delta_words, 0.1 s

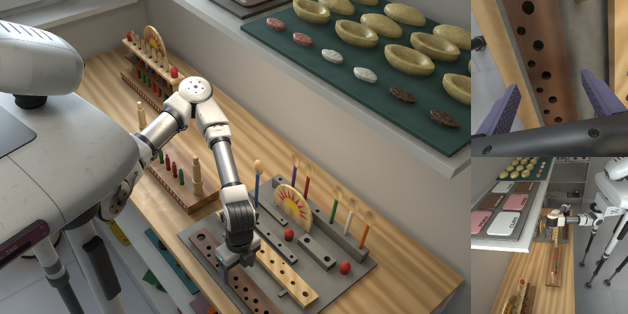R 10 1032 648, -1 100 -1, 79 2 62, 76. Base. Camera 1101, 0 69 72, 100 0 0

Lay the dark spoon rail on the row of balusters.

R down 16 tipright 1 B500500500
